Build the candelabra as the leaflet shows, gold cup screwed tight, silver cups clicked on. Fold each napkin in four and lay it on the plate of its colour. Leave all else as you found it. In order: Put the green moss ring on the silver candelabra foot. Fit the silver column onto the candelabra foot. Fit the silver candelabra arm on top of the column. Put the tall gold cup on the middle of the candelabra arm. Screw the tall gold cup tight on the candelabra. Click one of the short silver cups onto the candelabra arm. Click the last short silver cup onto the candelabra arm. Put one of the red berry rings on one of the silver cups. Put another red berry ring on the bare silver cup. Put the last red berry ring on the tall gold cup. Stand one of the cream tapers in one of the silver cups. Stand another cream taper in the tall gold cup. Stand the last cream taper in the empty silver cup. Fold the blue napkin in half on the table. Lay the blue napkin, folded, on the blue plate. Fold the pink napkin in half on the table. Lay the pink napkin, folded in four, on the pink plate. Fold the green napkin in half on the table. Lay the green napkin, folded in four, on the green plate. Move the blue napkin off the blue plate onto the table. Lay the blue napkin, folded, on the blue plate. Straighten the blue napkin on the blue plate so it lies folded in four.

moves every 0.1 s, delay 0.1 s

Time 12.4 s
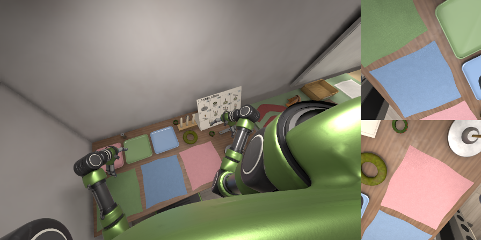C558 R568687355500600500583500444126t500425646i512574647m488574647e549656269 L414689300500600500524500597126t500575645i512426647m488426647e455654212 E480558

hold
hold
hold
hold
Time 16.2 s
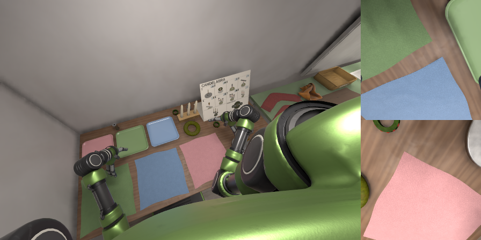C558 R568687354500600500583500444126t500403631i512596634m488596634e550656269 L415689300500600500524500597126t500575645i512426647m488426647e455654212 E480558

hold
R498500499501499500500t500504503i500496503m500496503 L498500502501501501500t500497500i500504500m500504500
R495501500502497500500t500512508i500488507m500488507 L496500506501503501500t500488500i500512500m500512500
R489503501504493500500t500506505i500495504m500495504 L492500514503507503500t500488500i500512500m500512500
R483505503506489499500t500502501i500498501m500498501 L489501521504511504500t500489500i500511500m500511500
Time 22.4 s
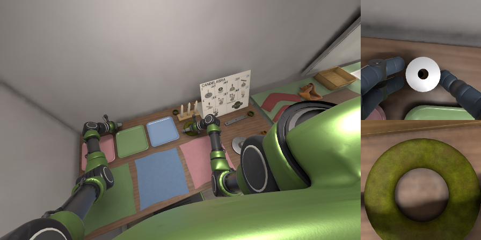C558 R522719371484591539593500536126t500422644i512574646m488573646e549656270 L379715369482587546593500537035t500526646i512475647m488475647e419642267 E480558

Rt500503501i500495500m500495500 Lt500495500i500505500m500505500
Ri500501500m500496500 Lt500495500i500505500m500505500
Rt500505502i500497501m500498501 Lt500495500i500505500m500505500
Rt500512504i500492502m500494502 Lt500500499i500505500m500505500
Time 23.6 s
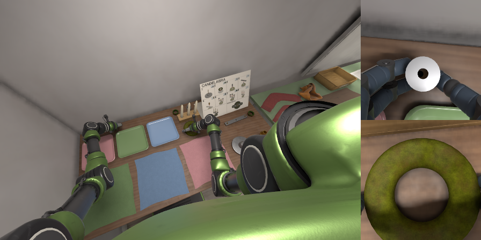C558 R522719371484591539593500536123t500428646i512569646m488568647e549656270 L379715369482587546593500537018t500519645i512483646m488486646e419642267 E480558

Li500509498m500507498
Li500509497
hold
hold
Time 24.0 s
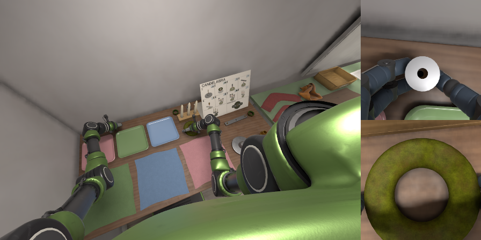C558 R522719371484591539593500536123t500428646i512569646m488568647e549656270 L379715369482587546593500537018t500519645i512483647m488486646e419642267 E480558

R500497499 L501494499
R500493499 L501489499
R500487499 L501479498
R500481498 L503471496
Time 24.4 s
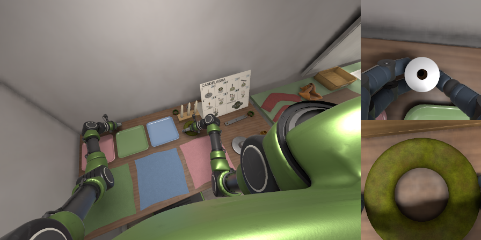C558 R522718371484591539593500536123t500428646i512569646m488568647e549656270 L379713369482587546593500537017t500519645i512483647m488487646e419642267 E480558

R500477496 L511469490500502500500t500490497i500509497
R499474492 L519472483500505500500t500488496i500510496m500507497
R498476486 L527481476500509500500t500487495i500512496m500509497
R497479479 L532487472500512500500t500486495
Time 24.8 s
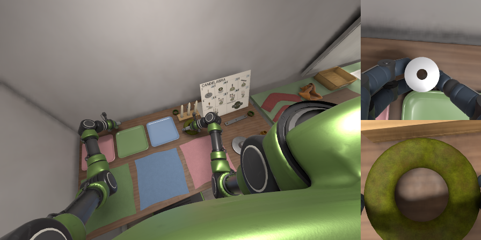C558 R521710370485591540593500536123t500428646i512569646m488568647e549656268 L383704366483587547594500534017t500519645i512483647m488487646e422645263 E480558

R495485474 L536491469500513500500m500509496
R495488472 L538493468500513500500t500487495i500513495
R494491470 L539493467500513500500
R494492470t500516504m500484503 L539493466500513500500
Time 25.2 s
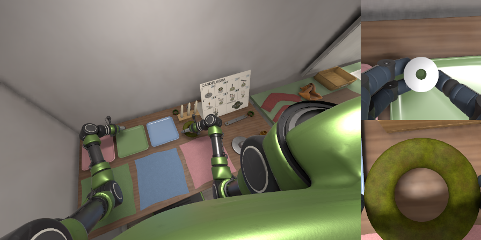C558 R520706362485591540593500536123t500428646i512569646m488568647e549656261 L394701356490587549598500520017t500518645i512483647m488487646e429650254 E480558

R494492470 L540493466500513500500
R494493470 L540494466500513500500
R494493469 L540494466500513500500
R494493469 L540494467500513500500
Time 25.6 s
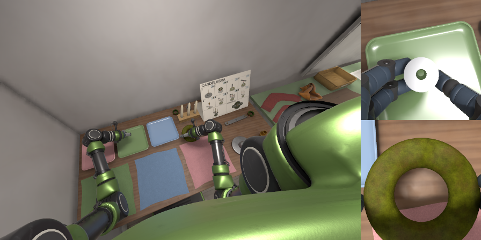C558 R518703352485591540593500536123t500428646i512568646m488568647e550655252 L408699346497587550600500506017t500518645i512483647m488487646e435654244 E480558

R494492469 L540493467500513499500
R494492469 L540493466500513499500
R494492470 L539493466500513499500
R494493470 L539493466500513500500
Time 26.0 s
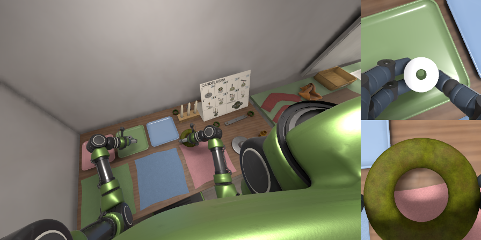C558 R516701343485591540593500536123t500428646i512568646m488568647e552653242 L421698335504587550600500491017t500518645i512483647m488487646e442656235 E480558

R495493469 L539494467500513500500
R494493469 L539494467500513500500
R495492469 L540494467500513500500
R494493470 L539493467500513500500
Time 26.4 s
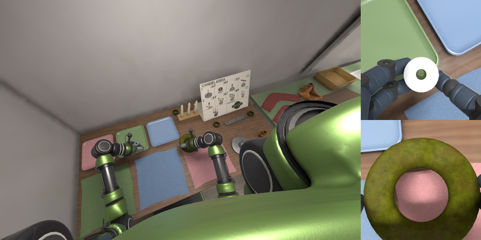C558 R514699333485591540593500536123t500428646i512568646m488568647e555650234 L434696325511587549597500477017t500518645i512483647m488487646e447656226 E480558

R495493472 L537494469500512500500
R495494475 L532494472500511499500
R496495481 L525496478500509499500
R497496486 L517497485500506499500
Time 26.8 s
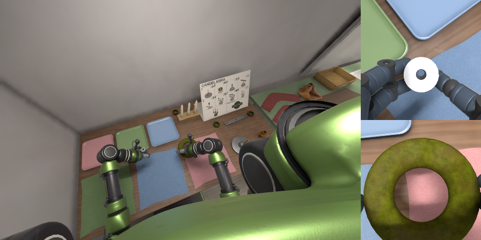C558 R512697324485591540593500536123t500428646i512568646m488568647e560646226 L446694316518587547593500464017t500518645i512483647m488487646e450655217 E480558

L509498492
hold
L502499498
hold
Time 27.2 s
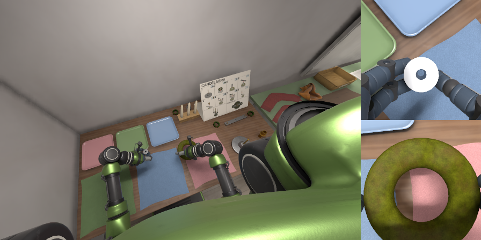C558 R512696322485591540593500536123t500428646i512568646m488568647e562644224 L449694313520587546592500460017t500518645i512483647m488487646e451655214 E480558

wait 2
R501498499 L500497499
R501491499e499492500 L500491499e500491501
R500482499e499483500 L500481500e500483501
R500473500e500476501 L500472500e499476501
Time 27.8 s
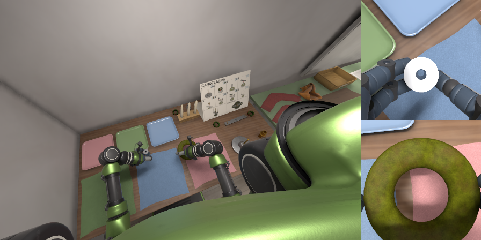C558 R512695322484591540593500536123t500428646i512568646m488568647e562644223 L449693313520587546592500460017t500518645i512483647m488487646e451655214 E480558

R500469500e500474501 L500468499e499473501
R500468500e500473501 L500468499e500473501
R500471499e500473500 L500470499e500473501
R500474499e500473500 L500473500e500473501
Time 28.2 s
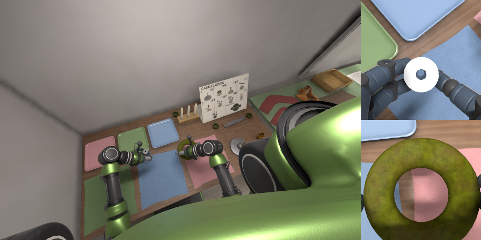C558 R512694322484591539593500536123t500428646i512568646m488568647e562644224 L449692313520587546592500460017t500518645i512483647m488487646e451655214 E480558

R500480499t500515504e500473500 L500479500e500473500
hold
hold
hold
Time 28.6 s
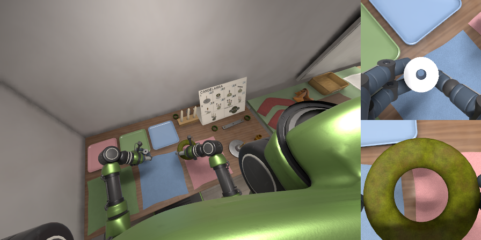C558 R512696322484591540593500536123t500427645i512568646m488568647e562644224 L449693313520587546592500460017t500518645i512483647m488487646e451655214 E480558

hold
hold
Li500514494m500508497 B499497500
B498490500
B496480500
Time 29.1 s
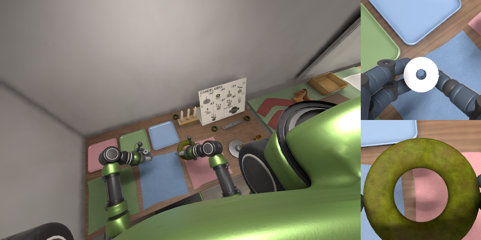C558 R512696322485591539593500536123t500427645i512568646m488567647e563644224 L450694313520587546592500460017t500518645i512483647m488487646e451655214 E480558

R504499500 B495471501
B493462501
B491455501
B490448500
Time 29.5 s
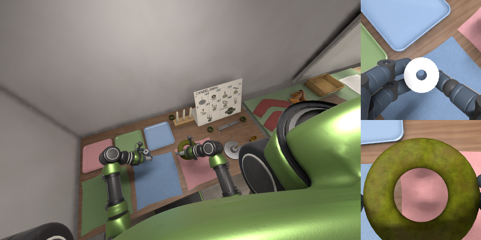C558 R513696322485591540593500536123t500427645i512568646m488567647e563644224 L450694314520586546592500460017t500518645i512483646m488487646e452655214 E480558

L501499498 B490443501
B489439501
B488437501
B488435501
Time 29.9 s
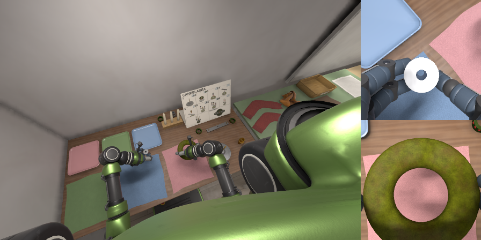C558 R512696322485591540593500536123t500427645i512568646m488567647e566644224 L450694313520586546592500460017t500518645i512483646m488487646e455655215 E480558

B488435501
B488437501
B488440501
B489443501
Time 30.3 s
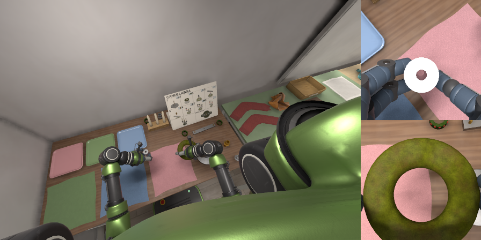C558 R512696322484591539593500536123t500427645i512568646m488567647e561644223 L449694313520587546592500460017t500518645i512483646m488487646e450655214 E480558

B490449501
B492456500
B493463500
B495471501
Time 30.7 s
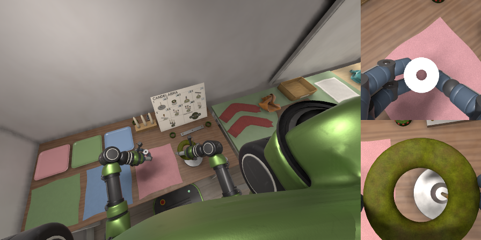C558 R511696322484591539593500536123t500427645i512568646m488567647e561644223 L449694313520587546592500460017t500518645i512483646m488487646e449655214 E480558

Rm500484504 B496480501
B498490500
hold
hold
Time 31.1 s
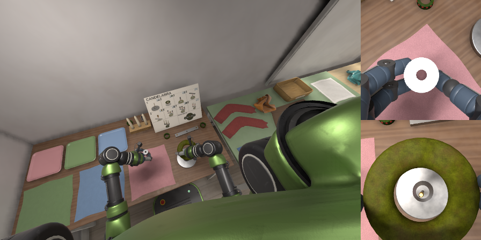C558 R511696321484591539593500536123t500427645i512568646m488567647e561644223 L448694313520587546592500460017t500518645i512483646m488487646e449655213 E480558

R498501499 B500500500
R500504499
R502510498
R501515497
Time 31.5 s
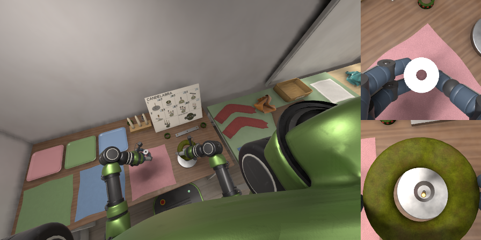C558 R512696322485591540593500536123t500427645i512568646m488567647e563644224 L450694313520586546592500460017t500518645i512483646m488487646e452655214 E480558

R500521496500501500500
R499526496
R499530497
R499534498
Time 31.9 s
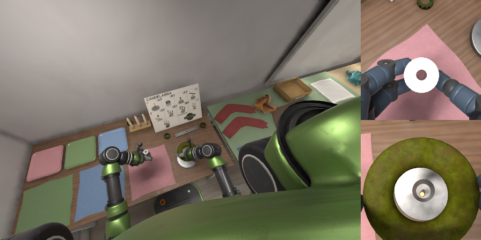C558 R512703321485591539593500536123t500427645i512568646m488567647e563644223 L449694313520587546592500460017t500518645i512483646m488487646e450655214 E480558

R500536498
R501537499
R501537499
R500537499
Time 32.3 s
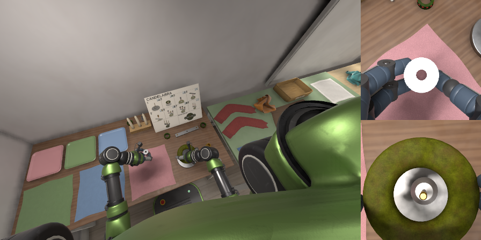C558 R512713320485591540593500536123t500427645i512568646m488567647e563645225 L449694313520587546592500460017t500518645i512483646m488487646e451655214 E480558

R500535499
R500533499
R500528499
R501523499
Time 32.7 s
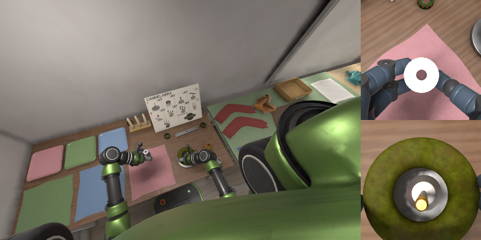C558 R512726320485591540593500536123t500427645i512568646m488567647e562646227 L449694313520587546592500460017t500518645i512483646m488487646e451655214 E480558

R500516500
R500511500
hold
hold
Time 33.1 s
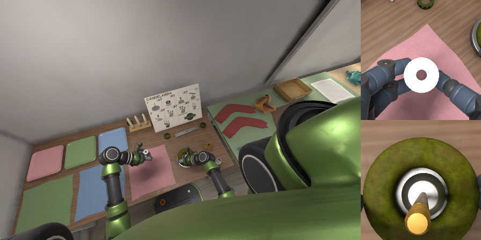C558 R512732320485591540593500536123t500427645i512568646m488567647e561647230 L449694313520587546592500460017t500518645i512483646m488487646e451655214 E480558

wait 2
R501501499
R502501499
R503501499
R503501499
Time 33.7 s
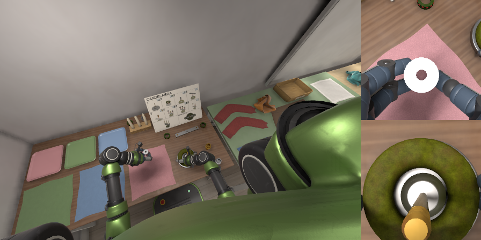C558 R512733320485591540593500536123t500427645i512567647m488567647e561647230 L449694313520587546592500460017t500518645i512483646m488487646e451655214 E480558

R503501499
hold
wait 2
Rt500512504i500490503m500489503
Rt500504501i500497501m500496501
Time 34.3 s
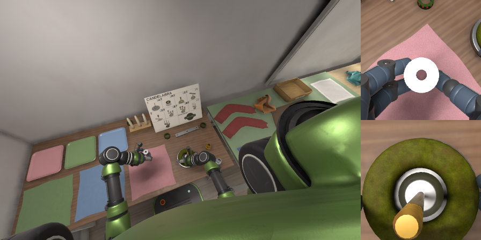C558 R512733320485591540593500536124t500426645i512568647m488567647e561647230 L449694313520587546592500460017t500518645i512483646m488487646e451655214 E480558

Rt500499500i500501500m500501500
Rt500498500i500502500m500502500 Lt500488496i500515494m500508498
R501501499500500500500t500497500i500503500m500504500
Rt500497499i500504500m500504500
R500500500t500489494i500513495m500513495
Rt500488492i500515492m500514492
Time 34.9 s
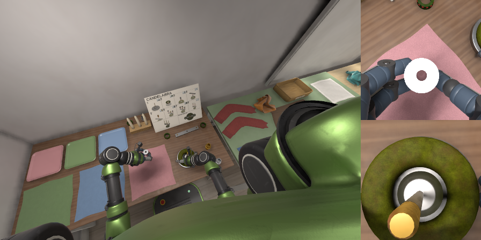C558 R513733320485591539593500536126t500422644i512571646m488571647e560647229 L449694313520587546592500460017t500519645i512483646m488487646e451655214 E480558

Rt500492495i500512493m500512493
Rt500498498
hold
Rm500502499
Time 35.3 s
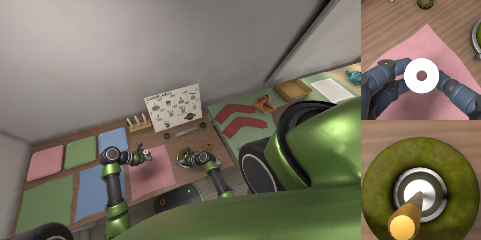C558 R513733320485591540593500536126t500412638i512585640m488584640e560647230 L449694313520587546592500460017t500519645i512483646m488487646e451655214 E480558

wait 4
R500500500
hold
hold
R501493500
R501484500
R500468500
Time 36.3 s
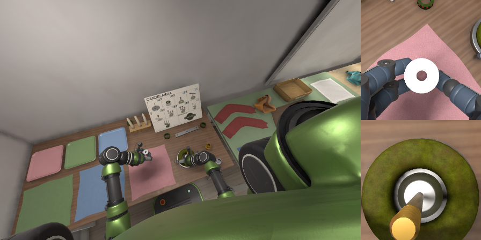C558 R513733321485591540593500536126t500413638i512586639m488586640e560647230 L449694313520587546592500460017t500519645i512483646m488487646e451655214 E480558

R500454500
R499443501
R500439501
R503444505499503500500
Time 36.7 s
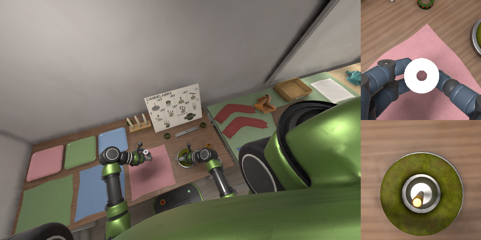C558 R512720321485591540593500536126t500413638i512586639m488586639e561646226 L449694313520587546592500460017t500519645i512483646m488487646e451655214 E480558

R506453510498506500500
R508468513496512501500
R509481515494517502500
R510490517492520502500
